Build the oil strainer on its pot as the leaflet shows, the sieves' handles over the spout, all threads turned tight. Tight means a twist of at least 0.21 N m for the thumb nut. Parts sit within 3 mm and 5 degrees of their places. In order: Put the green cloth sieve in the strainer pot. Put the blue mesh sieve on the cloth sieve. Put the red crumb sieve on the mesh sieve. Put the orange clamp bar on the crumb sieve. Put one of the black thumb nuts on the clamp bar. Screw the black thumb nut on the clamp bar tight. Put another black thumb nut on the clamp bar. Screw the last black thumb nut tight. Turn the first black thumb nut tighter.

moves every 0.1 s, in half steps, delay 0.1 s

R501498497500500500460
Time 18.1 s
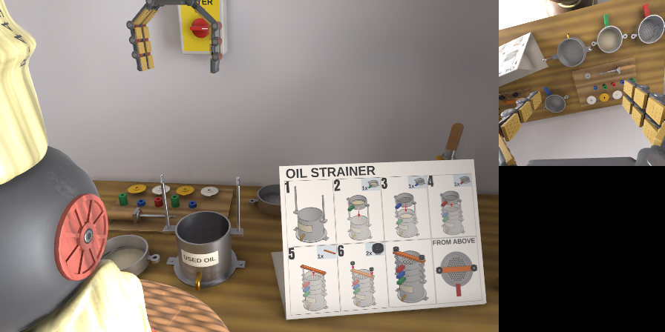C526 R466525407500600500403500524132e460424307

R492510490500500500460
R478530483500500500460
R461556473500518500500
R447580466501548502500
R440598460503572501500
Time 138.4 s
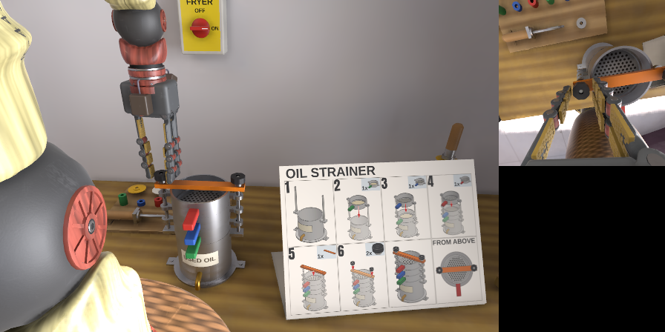C526 R455572393500600500598500479037e457430318

R501498497501556502500
R503498497500598500500
R503498497500620500500
R503498497500624500500
R503498497500626500493
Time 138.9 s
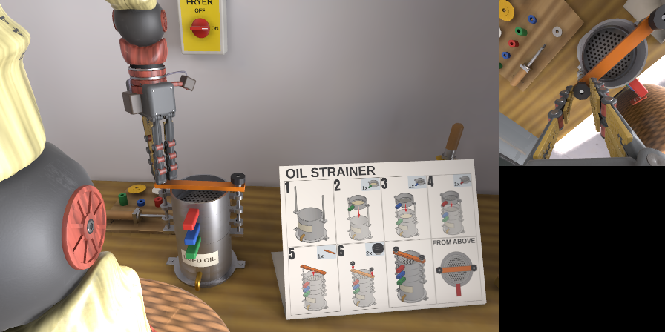C526 R454572393500600500561500421027e458430317

R503498497500626500504
R503498497499626498500
R503498497499624498500
R503498497500624500500
R503498497502626499500
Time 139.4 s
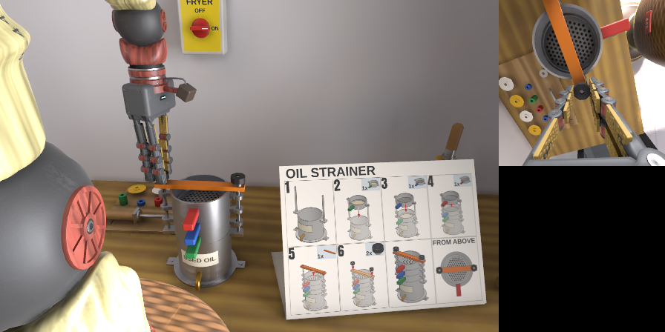C526 R454572393500600500465500406027e458430318

R503498497502626499500
R503496497500624500500
R503496497500624500500
R503496497500626500500
R504496498500626500500
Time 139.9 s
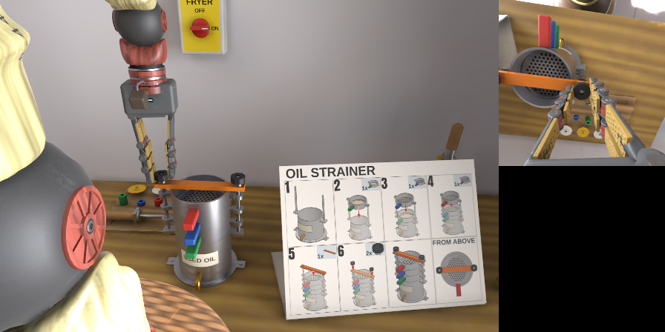C526 R454572393500600500400500501027e458430317

R504496498499624498500
R504496498499624498500
R503498497499626498500
R503498497500626500500
R503498497500624500500
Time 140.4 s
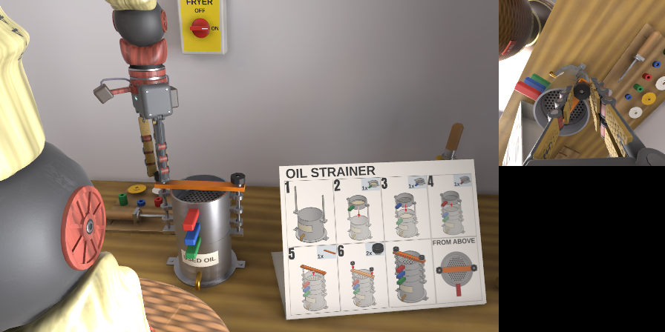C526 R454572393500600500447500585027e458430318

R503498497499624498500
R503498497499626498500
R503498497499626498500
R503498497500624500500
R503498497500624500500
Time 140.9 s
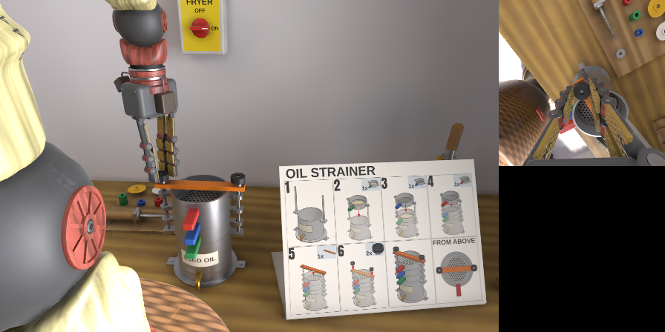C526 R454572393500600500563500578027e458430318

R503498497499616498500
R503498497499576498500
hold
hold
hold
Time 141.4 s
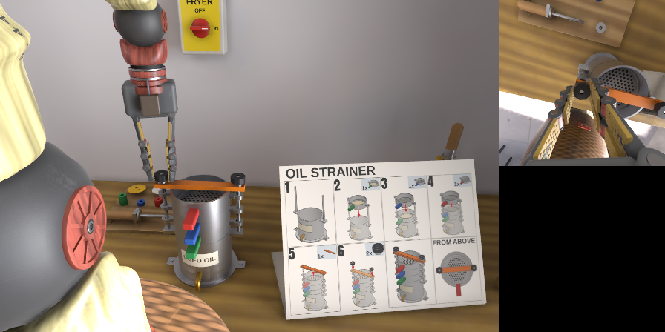C526 R454572393499600500597501522027e458430318

R503496497500500500510
R503496497500498500500
R503496497499492498500
R503496497499480498500
R503496497500446500500
R501498497500410500500
R501498497500390500500
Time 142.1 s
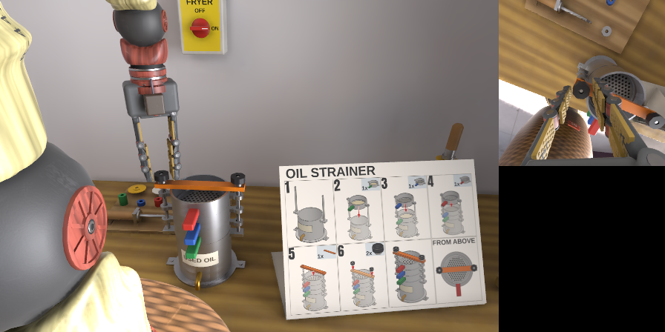C526 R455572393500600500588500547037e458430318

R499498498500386500500
R502496499500386500500
R502496499500388500500
R503496497501388502500
R501498497501386502500
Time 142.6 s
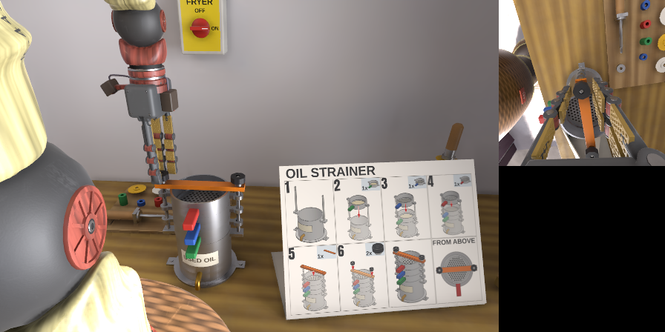C526 R455572393500600500507500600037e457430318

R503498497500386500500
R501498497499388498500
R501496497498388501500
R501496497498386501500
R503496497500386500500
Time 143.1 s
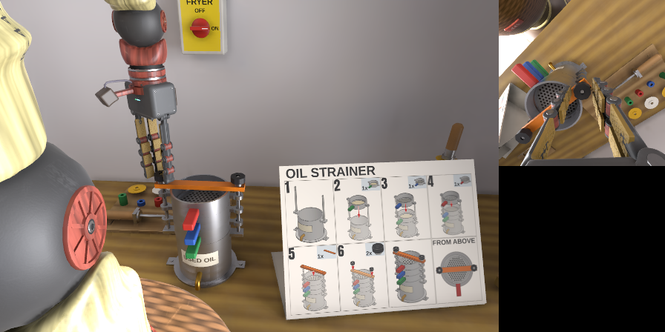C526 R455572393500600500426500567037e457430318

R501498497500388500500
R501498497500388500500
R502498499500394500500
R501496497500432500500
R501496497500474500500
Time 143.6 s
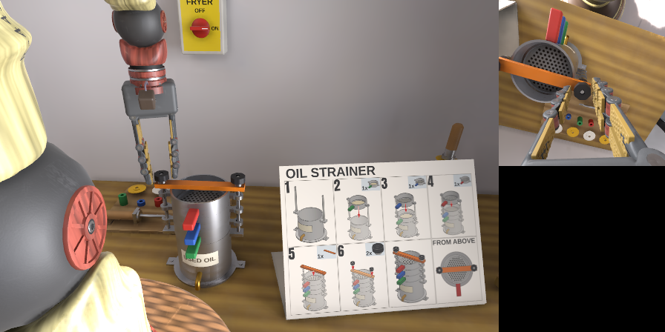C526 R455572393500600500406500467037e457430318

hold
R501498497500500500500
R501498497500500500463
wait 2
R503496497
hold
